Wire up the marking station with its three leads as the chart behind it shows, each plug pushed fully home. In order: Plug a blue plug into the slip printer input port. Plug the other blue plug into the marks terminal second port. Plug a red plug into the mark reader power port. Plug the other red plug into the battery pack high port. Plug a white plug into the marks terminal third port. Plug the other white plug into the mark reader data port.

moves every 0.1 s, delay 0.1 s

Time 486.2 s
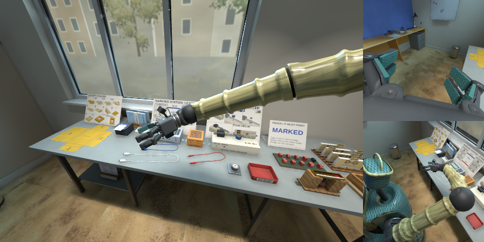C529 R458569343412529462471531591112e595500301

hold
B498500504
B493500515
B486500529
R497500499 B478499543
B472499556
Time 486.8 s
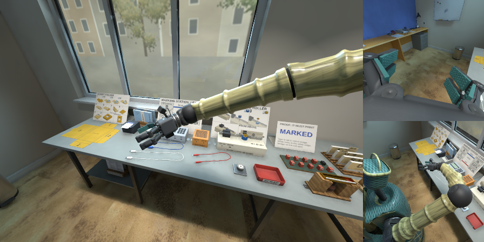C529 R458569343412529462471531591112e597500300

B468498564
R499499499 B466498571
B464497574
B464497572
B465498567
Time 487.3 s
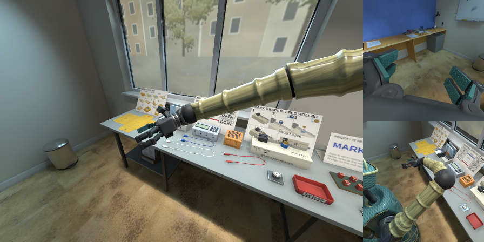C529 R457569343412529462471531591112e598500300

B468498560
B473499552
B480499540
R502500501 B487499527
B494500513
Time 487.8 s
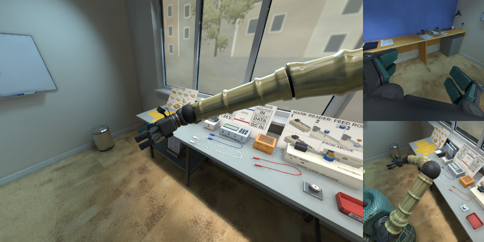C529 R457569343412529462471531591112e596500301

R503500501
R502500501
hold
hold
R510504510501502499500
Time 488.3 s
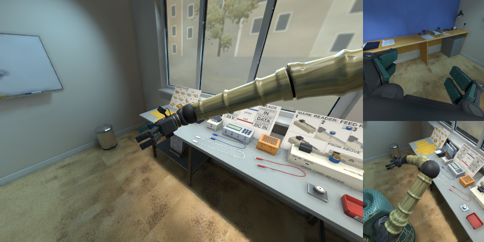C529 R458569343412529462471531591112e595500301

R522509520501504498500
R531512529502506498500
R534514533503507497500
R537515536503508496500
R538516536502508496500
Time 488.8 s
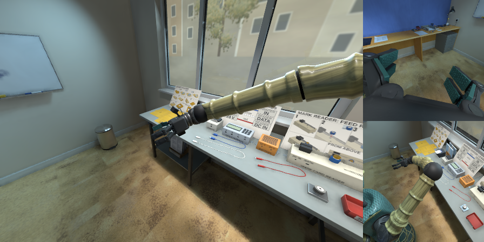C529 R471575357410534472481529594112e600501299

R537516535502508497500
R537515536503508497500
R537515536503508496500
R537515536503508496500
R537516536503508496500
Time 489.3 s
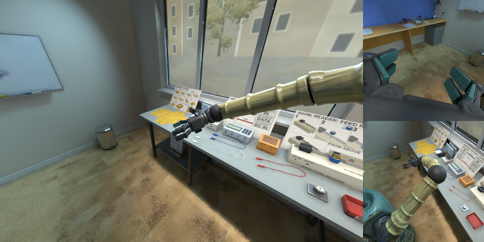C529 R492583376409540486496525597112e606504299

R537515536503508496500
R537515536502508496500
R538516536502508496500
R537516536503508496500
R537515536503508497500e508513505
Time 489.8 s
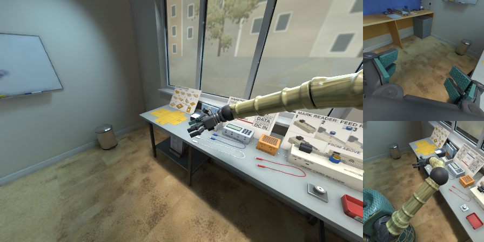C529 R512591396411546501512520597112e610509300

R537515536503508497500e507514506
R537515536503508496500e505514507
R537515536503508496500e503514508
R537515536503508496500
R537515536503508496500
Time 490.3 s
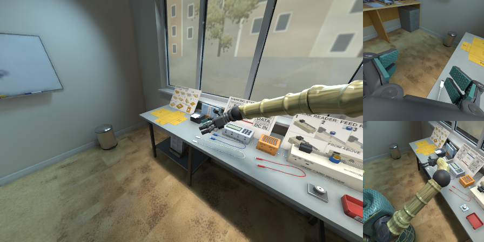C529 R533599416415551516526514595112e613516304

R537516536503508497500
R536517536503508497500
R536519536503509496494
R535521535503509496500
R533524533503509496470
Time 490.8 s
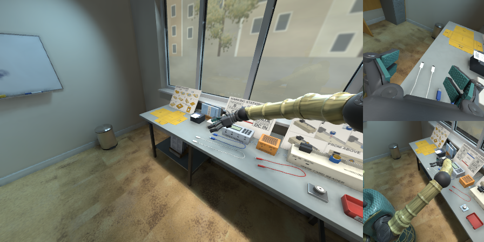C529 R553608436422555530541507591106e613526310

R532528532503509496500
R530529530503508497468
R524527524503507497500
R518522518502506498500
R509511510
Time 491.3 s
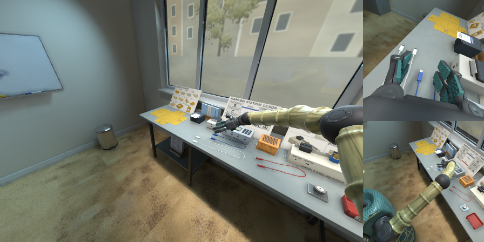C529 R569623451430557543553501585064e612540316

hold
hold
hold
hold
hold
R499512499500500499483
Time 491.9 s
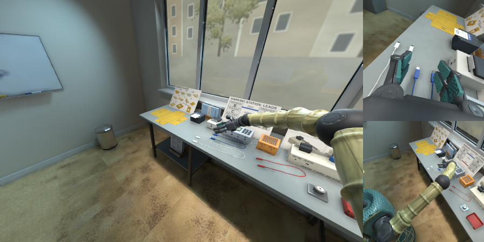C529 R571625453431557544554500584064e612543318

R498525498500499499463
R497535498
R496534499501499500500
R494529500
R494522503
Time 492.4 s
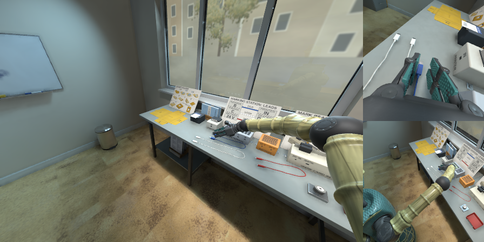C529 R569637452431558544553500585027e612551320

R495515503
R497507502
R499503500
R500502500
R500503500
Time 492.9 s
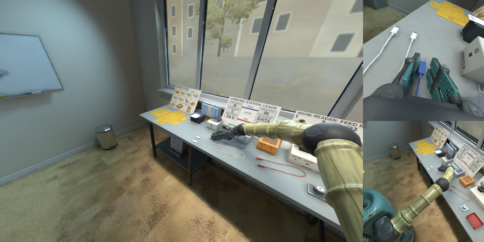C529 R567644453431557544553499585027e611556322

R500503500500500500490
R500503500500500500490
R500503500500500500477
hold
hold
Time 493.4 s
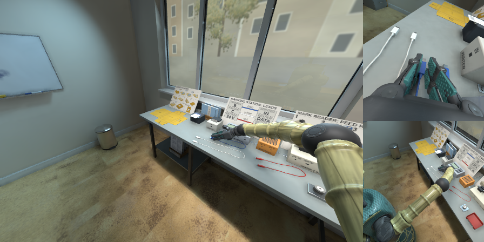C529 R567645453430557544553499585015e611557322

hold
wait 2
R498489503500503500500
R496474506501506502500
R494459509504507506500
R492455511507506510500
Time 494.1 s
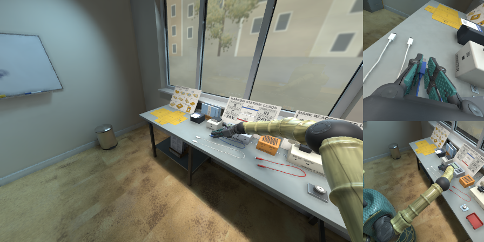C529 R566637455432555548558500582015e611553321

R491463513509507511500
R491473513509510510500
R491485511506514506500
R493494508502517503500
R492499506501519501500
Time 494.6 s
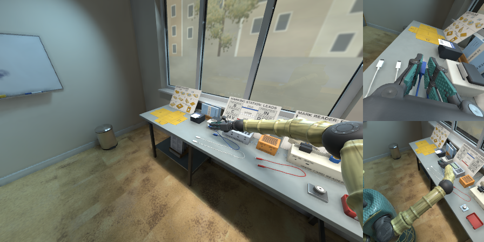C529 R562622461436538567572500569015e619552316

R493501506500519500500
R493501506500519500500
R493501506500518500500
R494502506499519500500e513541498
R495502506499519500500
